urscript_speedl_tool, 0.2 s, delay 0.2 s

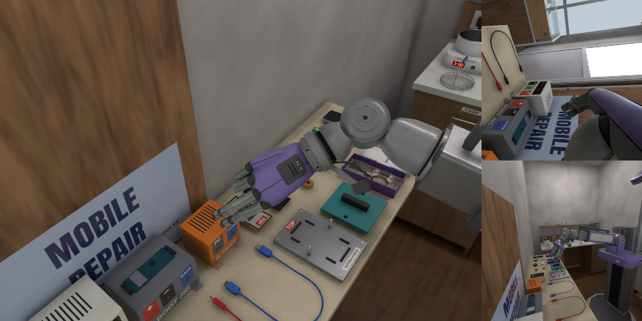R -16 457 430, -62 70 35, -62 -16 -77, 93, tips 15 -10 122, 24 103 119, 6 105 123, -9 31 79, -19 32 71. Base. Camera 1618, -3 65 76, 100 5 0

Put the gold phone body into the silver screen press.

speedl(in_tool([0.115, -0.230, 0.107, 0.35, 0.34, -0.19]), a=5)
rq_move(0)
set_thumb([0.000, 0.000, 0.000])
set_index([0.000, 0.000, 0.000])
set_middle([0.000, 0.000, 0.000])
set_ring([0.000, 0.000, 0.000])
set_little([0.000, 0.000, 0.000])
set_base([0.000, 0.000, 0.00])
